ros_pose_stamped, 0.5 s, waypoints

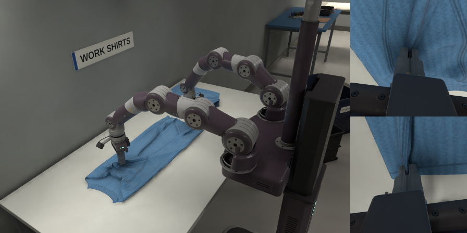R 481 -240 30, -28 0 -96, 96 0 -28, 4. L 601 250 47, 0 0 -100, -88 48 0, 5. Base. Camera -231 988 904, 50 -71 -50, -83 -56 -4
right_pose: {position: {x: 0.4813, y: -0.2401, z: 0.0297}, orientation: {x: -0.700, y: -0.701, z: 0.098, w: 0.100}}
right_gripper: {position: 0.0042}
left_pose: {position: {x: 0.6014, y: 0.2498, z: 0.0466}, orientation: {x: 0.512, y: -0.859, z: 0.000, w: 0.002}}
left_gripper: {position: 0.0047}
base: {forward: 0.0000, left: 0.0000, turn_left: 0.000}

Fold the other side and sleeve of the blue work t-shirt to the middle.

right_pose: {position: {x: 0.4817, y: -0.2402, z: 0.0287}, orientation: {x: -0.700, y: -0.701, z: 0.098, w: 0.100}}
right_gripper: {position: 0.0060}
left_pose: {position: {x: 0.6031, y: 0.2496, z: 0.0406}, orientation: {x: 0.507, y: -0.862, z: 0.000, w: -0.001}}
left_gripper: {position: 0.0060}
base: {forward: 0.0001, left: 0.0000, turn_left: 0.000}
